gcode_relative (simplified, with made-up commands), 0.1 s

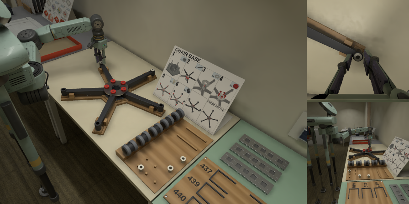R 703 207 76, 1 0 -100, -15 99 0, 33. Base. Camera 40 -884 828, 55 51 -66, 71 -70 6

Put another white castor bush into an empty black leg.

G91 G1 X-0.5 Y-1.0 Z6.0
